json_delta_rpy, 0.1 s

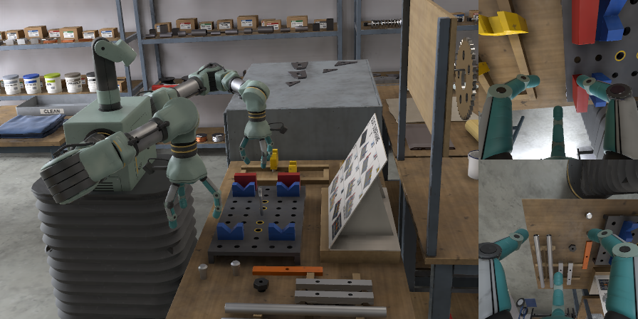R 328 -360 261, 0 0 -100, 50 87 0, 104, tips 0 -60 146, 52 30 147, -52 30 147. L 410 321 128, 0 -1 -100, 42 -91 1, 66, tips 0 41 146, 36 -21 146, -35 -21 146. Base. Camera 659 -1591 867, -15 92 -35, 99 14 -7

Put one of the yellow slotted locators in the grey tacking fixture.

{"left": {"position": {"x": 6.3, "y": 6.0, "z": -0.9}, "rotation": {"roll": 0.0, "pitch": -0.1, "yaw": 4.0}}}
